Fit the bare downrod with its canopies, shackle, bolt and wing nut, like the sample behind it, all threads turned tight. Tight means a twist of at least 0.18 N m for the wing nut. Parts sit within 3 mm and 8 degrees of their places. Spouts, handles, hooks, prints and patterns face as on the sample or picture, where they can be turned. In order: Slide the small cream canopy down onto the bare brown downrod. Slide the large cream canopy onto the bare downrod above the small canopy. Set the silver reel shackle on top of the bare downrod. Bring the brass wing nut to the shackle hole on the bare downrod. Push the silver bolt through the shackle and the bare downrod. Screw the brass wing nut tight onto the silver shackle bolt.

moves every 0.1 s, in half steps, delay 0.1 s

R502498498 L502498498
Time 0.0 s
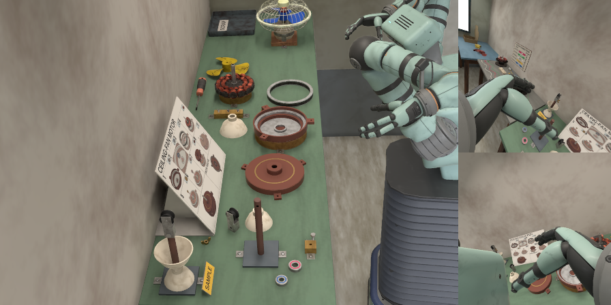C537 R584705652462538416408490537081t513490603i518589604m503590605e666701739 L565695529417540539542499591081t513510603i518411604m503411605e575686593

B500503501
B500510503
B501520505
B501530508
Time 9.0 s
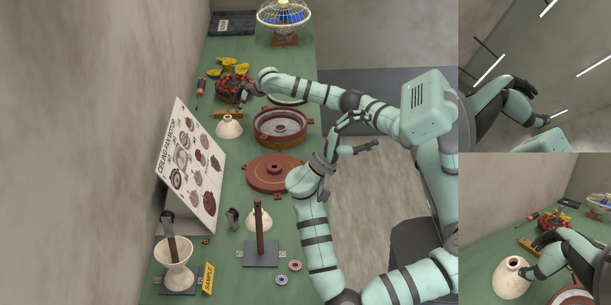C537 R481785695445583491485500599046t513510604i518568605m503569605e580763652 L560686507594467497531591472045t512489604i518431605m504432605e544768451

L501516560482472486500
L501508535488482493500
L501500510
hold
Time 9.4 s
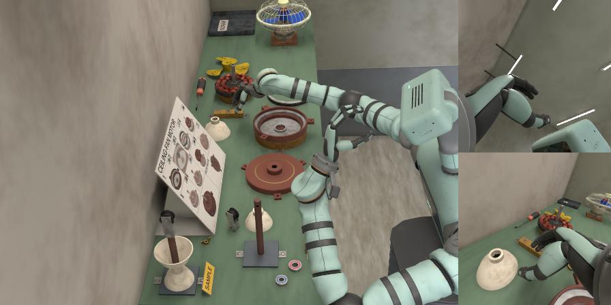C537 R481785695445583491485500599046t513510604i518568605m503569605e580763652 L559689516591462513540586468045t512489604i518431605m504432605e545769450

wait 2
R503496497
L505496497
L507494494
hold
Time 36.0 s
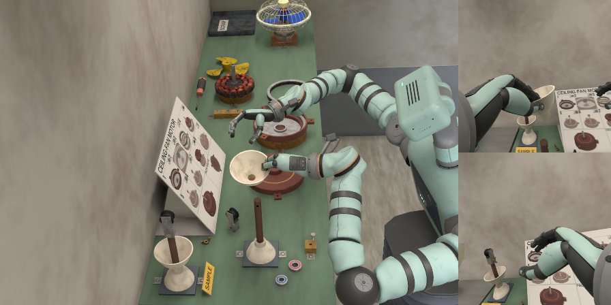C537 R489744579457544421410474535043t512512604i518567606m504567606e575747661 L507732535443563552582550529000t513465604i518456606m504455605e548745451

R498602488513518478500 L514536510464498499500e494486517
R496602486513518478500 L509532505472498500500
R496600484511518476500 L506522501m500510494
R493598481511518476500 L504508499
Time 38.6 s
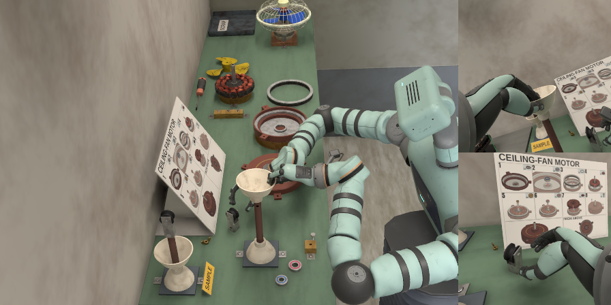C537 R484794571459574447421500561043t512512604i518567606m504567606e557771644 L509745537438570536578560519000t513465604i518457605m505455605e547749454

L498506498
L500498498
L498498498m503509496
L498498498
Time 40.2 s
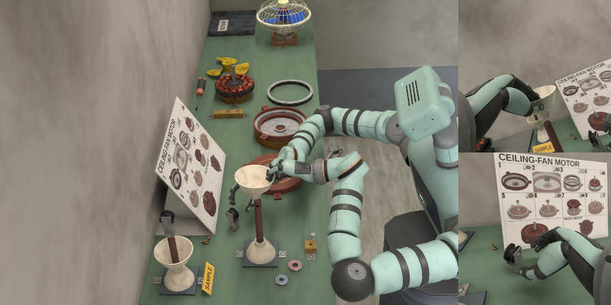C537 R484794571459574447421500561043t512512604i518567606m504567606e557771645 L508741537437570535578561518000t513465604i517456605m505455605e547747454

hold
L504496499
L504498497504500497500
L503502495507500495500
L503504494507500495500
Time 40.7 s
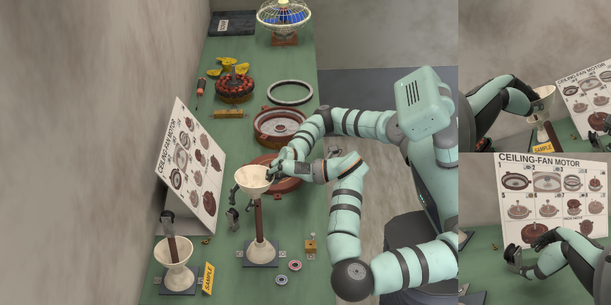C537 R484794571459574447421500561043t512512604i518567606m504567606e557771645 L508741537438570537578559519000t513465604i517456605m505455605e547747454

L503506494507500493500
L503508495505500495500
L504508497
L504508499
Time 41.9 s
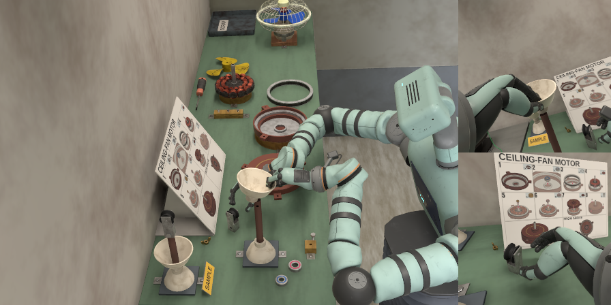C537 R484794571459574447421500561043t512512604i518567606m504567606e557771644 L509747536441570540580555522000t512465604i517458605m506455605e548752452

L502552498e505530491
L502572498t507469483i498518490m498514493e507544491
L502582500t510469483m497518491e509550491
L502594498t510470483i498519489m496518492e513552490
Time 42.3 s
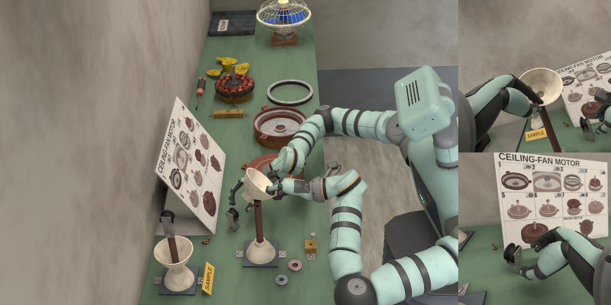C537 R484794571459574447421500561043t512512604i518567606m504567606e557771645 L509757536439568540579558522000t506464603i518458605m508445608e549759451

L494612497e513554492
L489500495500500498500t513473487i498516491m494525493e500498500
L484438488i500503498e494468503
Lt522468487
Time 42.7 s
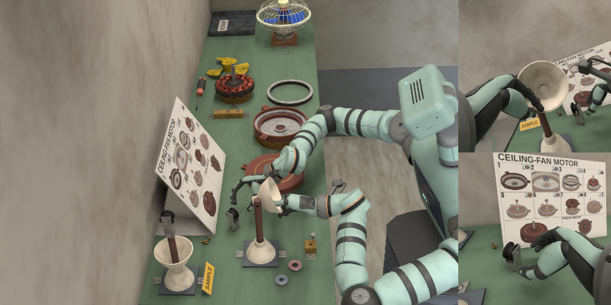C537 R484794571459574447421500561043t512512604i518567606m504567606e557771644 L511761537437565542576561520000t493467601i516475596m505449607e550761450

hold
Lt522471487i500501500m499514493
hold
L489504495t519480492i500498501m498513493
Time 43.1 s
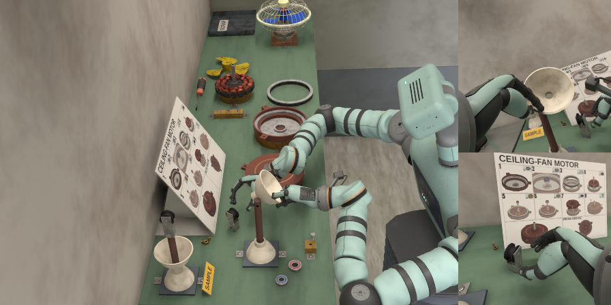C537 R484794571459574447421500561043t512512604i518567606m504567606e557771644 L511760536437565542577561520000t496459599i516474597m507450607e550761449

L494500497
L495500497
L495502495
L497502494t519479491i500501500m498515493
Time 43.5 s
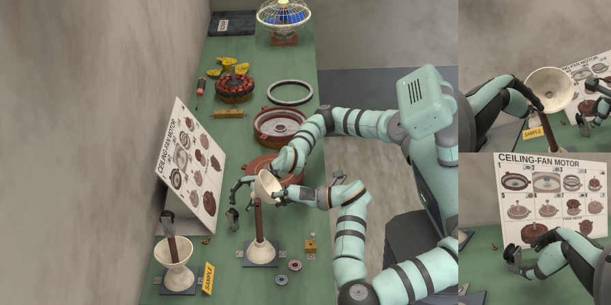C537 R484794571459574447421500561043t512512604i518567606m504567606e557771644 L511760537437566542577561521000t496459599i516472598m506449607e550761450

L497500494t519478490i500502499
L497498496
Lt519477489i500503497m498516492
L500498498
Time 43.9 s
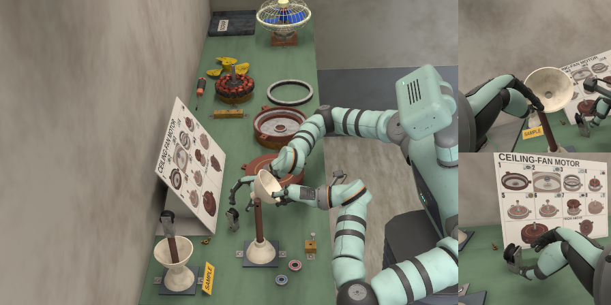C537 R484794571459574447421500561043t512512604i518567606m504567606e557771644 L511760537437566541577560521000t497459599i516472598m506449607e550761451

hold
L499496496
L499492496
L500486498
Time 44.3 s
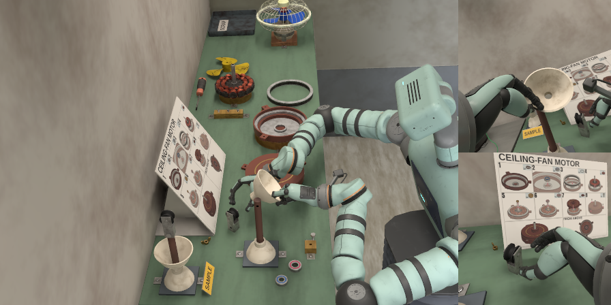C537 R484794571459574447421500561043t512512604i518567606m504567606e557771644 L512760537437566541577560521000t498458599i516471598m507450607e549761452

L500480498
L500474498
L502470498e496480503
L501464496
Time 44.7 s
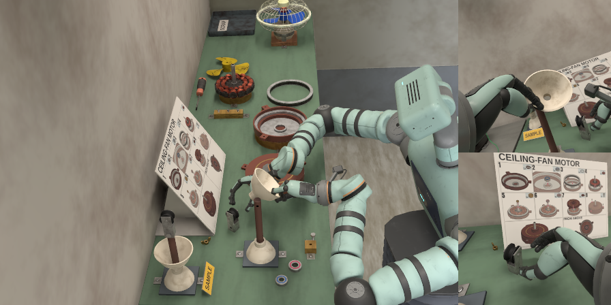C537 R484794571459574447421500561043t512512604i518567606m504567606e557771644 L511756538438567541578559521000t498458599i516470599m506451606e549758453

L501462496t516485494i500502499m498510495
L504464497t516486495
L504468497
L504476497
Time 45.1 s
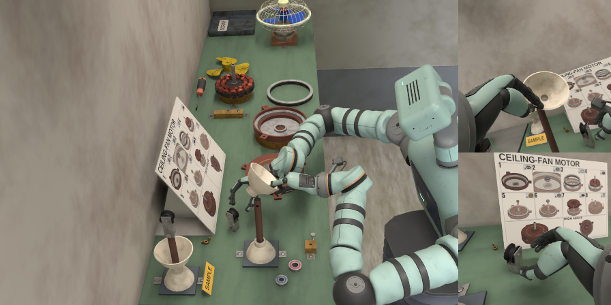C537 R484794571459574447421500561043t512512604i518567606m504567606e557771644 L511749537438567541577559522000t498459599i516468600m504451606e548755453

L502486498
hold
hold
L504496497
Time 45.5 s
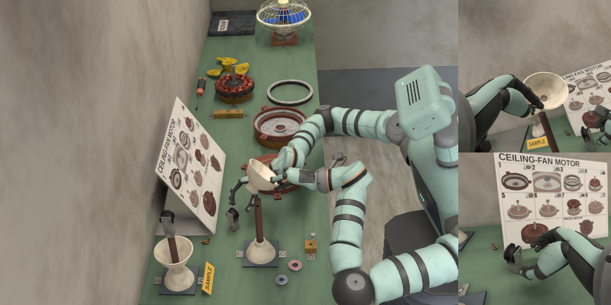C537 R484794571459574447421500561043t512512604i518567606m504567606e557771644 L511746537437567541577559522000t498459600i516468600m504451606e548754454

Lt516483493i500504497
hold
Li500505497m500511495
L502496498502500498500
L501492494501504494500
L501488490502508486500e507482477
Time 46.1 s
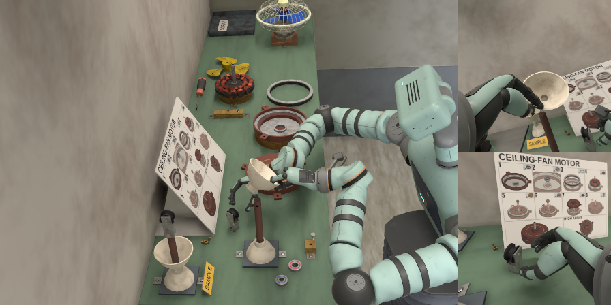C537 R484794571459574447421500561043t512512604i518567606m504567606e557771644 L511746537439567541578558522000t498459600i516469600m505451606e548753453

L498484486503512477500e508476473
L496482484502514473500e510480468
L494482483504516471500e512484470
L494482483504516471500
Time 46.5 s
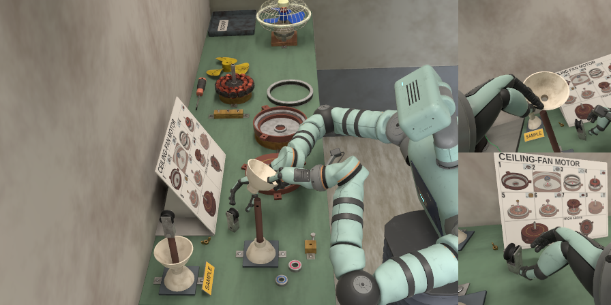C537 R484794571459574447421500561043t512512604i518567606m504567606e557771644 L510744534455576547589543515000t498459600i516469600m505451606e550748447

L494484483504516473500
L492488483504516473500
L488490484502516471500
L488490486502514471500
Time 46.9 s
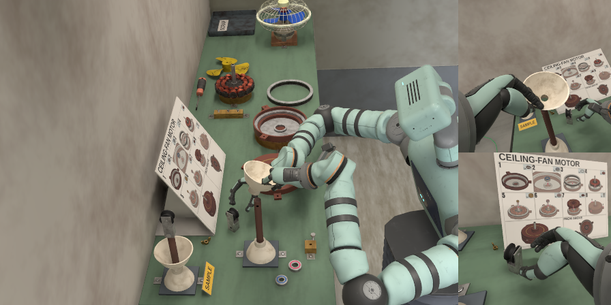C537 R484794571459574447421500561043t512512604i518567606m504567606e557771644 L509742531479582554597522504000t498459600i516469600m505451606e552746443

L488492486504514473500
L488494488504516473500
L486496488502516471500
L486498488502514473500
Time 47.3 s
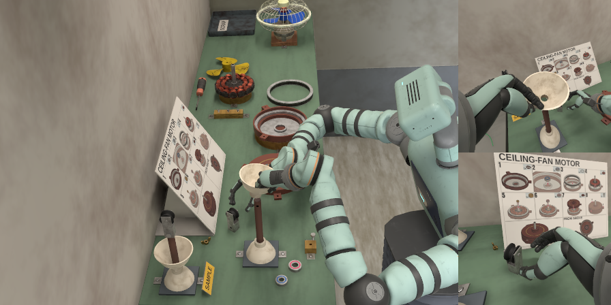C537 R484794571459574447421500561043t512512604i518567606m504567606e557771644 L506741528504582557600501492000t498459600i516469600m505451606e552744443

L491500491503510479500
L495500495502506488500i500506496m499510496
hold
L502496498
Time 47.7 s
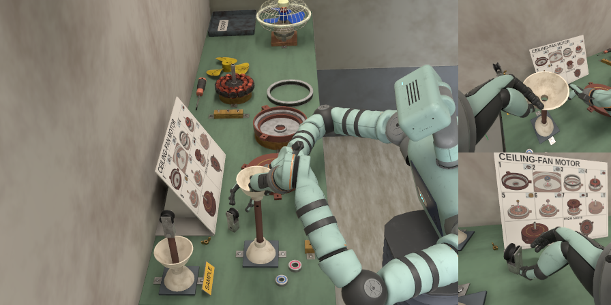C537 R484794571459574447421500561043t512512604i518567606m504567606e557771644 L504741527519580557598487485000t498459600i516469600m504451606e551744444

L502496498500500500500
hold
hold
hold
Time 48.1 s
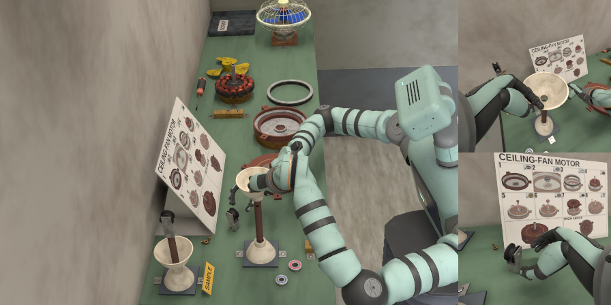C537 R484794571459574447421500561043t512512604i518567606m504567606e557771644 L504741527519580557598487485000t498459600i516469600m504451606e551744444

L504500499498500500500
L502502500498500498500
L502504500498500498500
L502506500
L504506499
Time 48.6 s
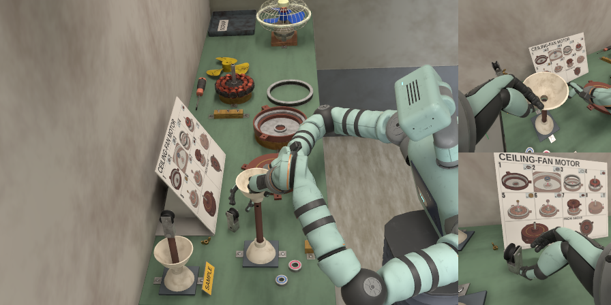C537 R484794571459574447421500561043t512512604i518567606m504567606e557771644 L504742527520580556598486485000t498459600i516469600m504451606e551744445

L504506497
L502506498
L502504500
Lt515483494
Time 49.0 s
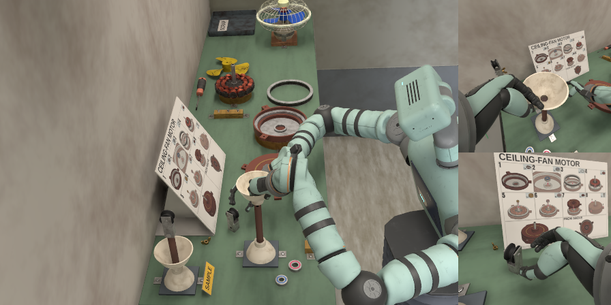C537 R484794571459574447421500561043t512512604i518567606m504567606e557771644 L504744527520580556598486485000t498459600i516469600m504451606e551745444

hold
hold
L504508497
L504522497
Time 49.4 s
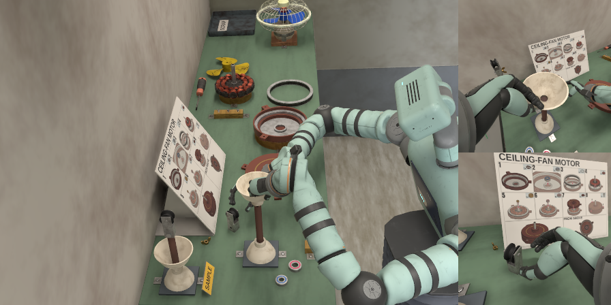C537 R484794571459574447421500561043t512512604i518567606m504567606e557771644 L504746527520581556598486485000t498459600i516469600m504451607e551746444

L502538498
L502552498
L502560500e504554497
L502562500
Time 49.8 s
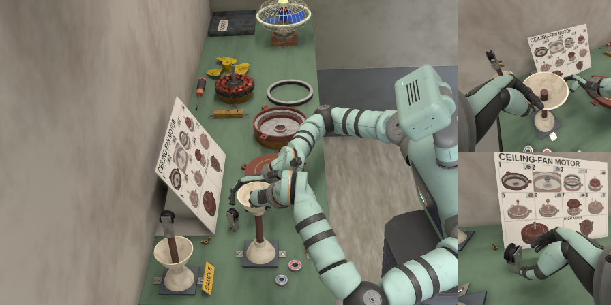C537 R484794571459574447421500561043t512512604i518567606m504567606e557771644 L504757527520580556598486485000t498459600i516469600m504451607e552754442

L504560499
L504560499
L504558499
L502554498
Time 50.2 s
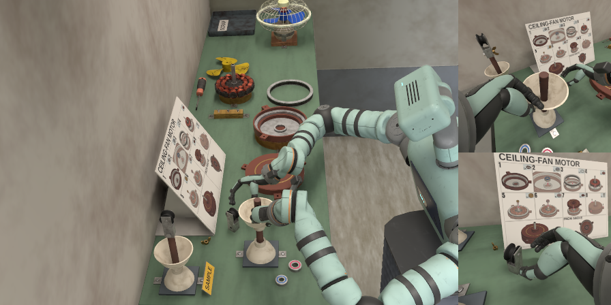C537 R484794571459574447421500561043t512512604i518567606m504567606e557771645 L504771527520580556598486485000t498459600i516469600m504451607e555764441

L502544498502500500500t515483493i499507495
L502532500
L502518500
L502508500
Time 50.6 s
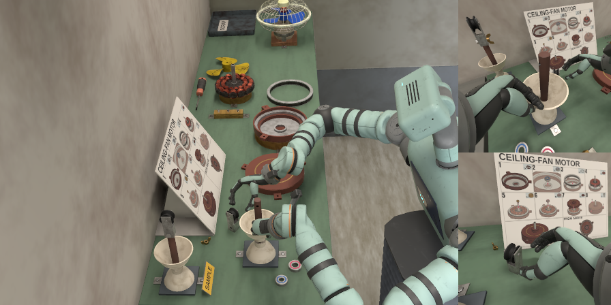C537 R484794571459574447421500561043t512512604i518567606m504567606e557771645 L504779527520580557598486485000t498459600i516469599m504451607e556770441

L504502499
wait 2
Li499508495
hold
Lt515482492i499508494
L502498500t515481491i499508494
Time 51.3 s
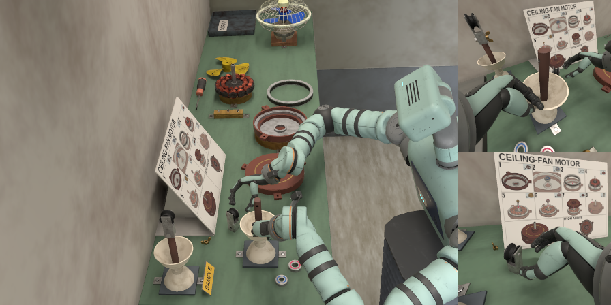C537 R484794571459574447421500561043t512512604i518567606m504567606e557771644 L504780527520580557598486485000t498459600i516470599m504451607e556770440

L500498500t515480491m500511495
Li499509494
Lt515479490
hold
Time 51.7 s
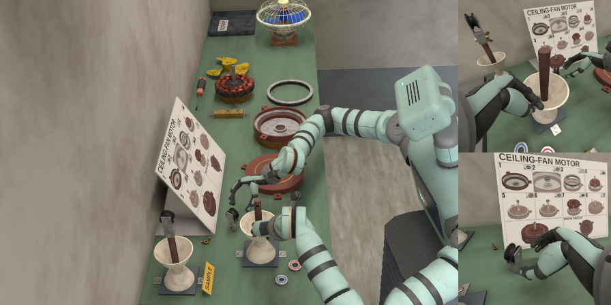C537 R484794571459574447421500561043t512512604i518567606m504567606e557771644 L504780527520580557598486485000t497459600i516470599m504451606e556770441

hold
R499502494 Lt508489496i500504497m500505498
R497510490 Lt501500500i500499500m500501500
R492518483500502500500 Lt500501500m500499500
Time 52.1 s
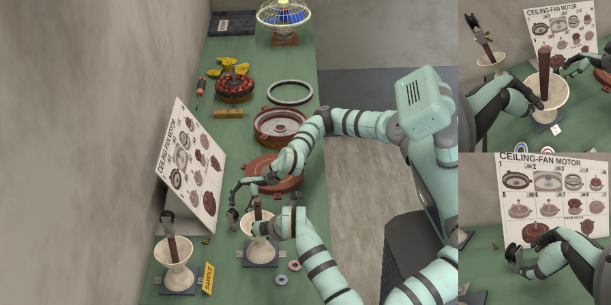C537 R483795570459574447421500561043t512512604i518567606m504567606e556772643 L504780527520580557598486485000t496460600i516470599m505451607e556770441

R487526478 Lt501501500i500498500m500498499
R487526478502502500500 Lt502502500i500497500m500497499
R487522482 Lt502503501i500497501m500497500
R490518485 Lt508513503i500484504m500492500
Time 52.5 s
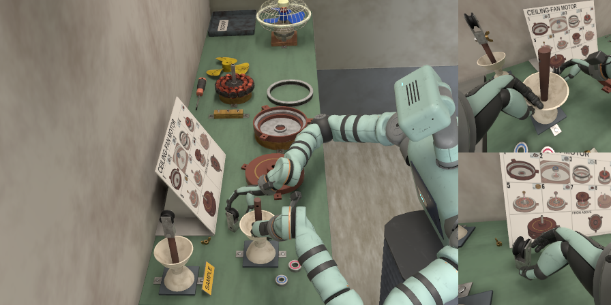C537 R480801565459575448421500562043t512512604i518567606m504567606e554777638 L504780527520580557598486485000t496462599i516467599m505448606e556770441

R494514487 Lt511519504i501473505m499488499
R497508490 Lt513516503i502478504m499492499
R497504494 Lt509508502i501488502m499497499
R500500498 Lm500501500
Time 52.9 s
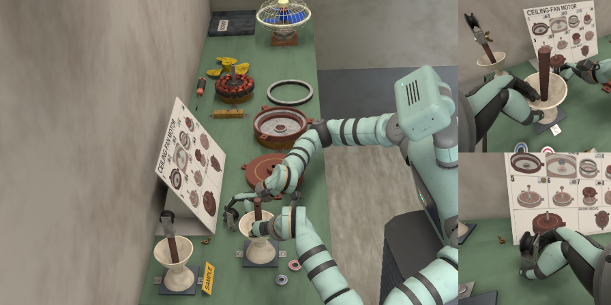C537 R478804563459575448421500562043t512512604i518567606m504567606e553779636 L504780527520580557598486485026t510479604i518443604m504439605e556770441

R502498498 Lt502500501m500501500
Li500500501
Lt501500500m500502500
Lt501495499i500501500m500501500
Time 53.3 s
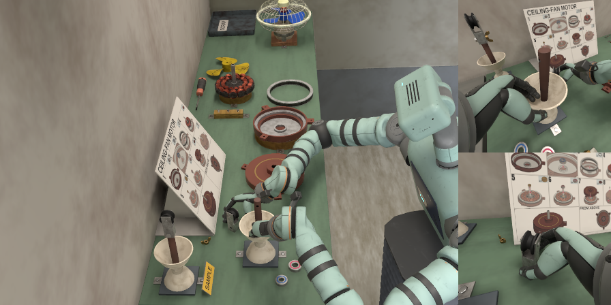C537 R478805563459575448421500562043t512512604i518567606m504567606e553779635 L504780527520580557598486485026t512480604i518442605m504440605e556770441

Lt502490498i500505499m500503500
Rt500505500i499495500m500494500 Lm500502499
Rt500511500i499489500m500489500 Lt501494499i500503499
Rt500512500i500488500m500487500 Lt500499500i500499500
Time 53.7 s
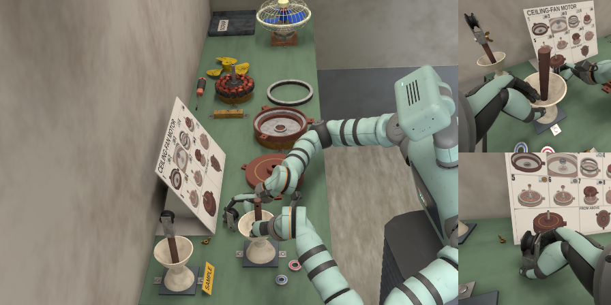C537 R478804563459575448421500562033t512516605i518562606m504562606e553779635 L504780527520580557598486485016t513473603i518447604m504443604e556770441

Rt500511500i500488500m500489500
Rt500503500i500494500 Lt500501501m500500501
Rt501504499i500497499m500498499
Rt502515495i500492496m500496497 Li500499500
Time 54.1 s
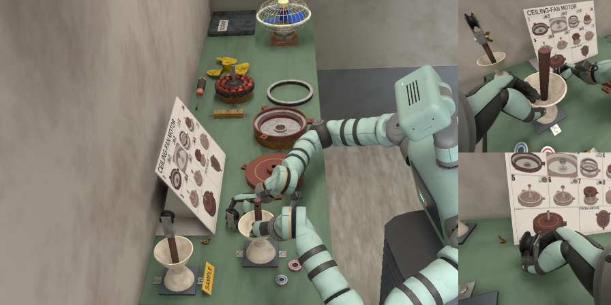C537 R478804563459575448421500562022t513520605i518554606m504554606e553779635 L504780527520580557598486485018t513475604i518445605m504442605e556770441

Rt502526491i499486494m500493496
Rt503527490i499484494m500491496
Ri499482494m500490496
Rt503526490
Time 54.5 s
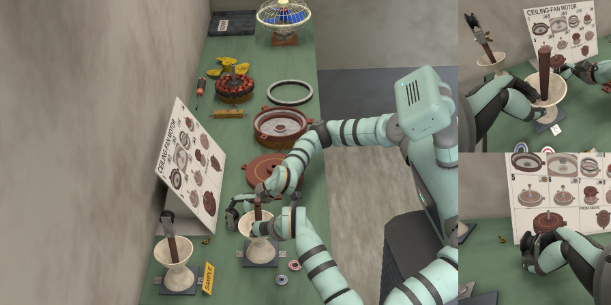C537 R478805563459575448421500562019t513523604i518554605m503555605e553779635 L504780527520580557598486485019t513475604i518444605m504443605e556770441

hold
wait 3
R500496502
hold
hold
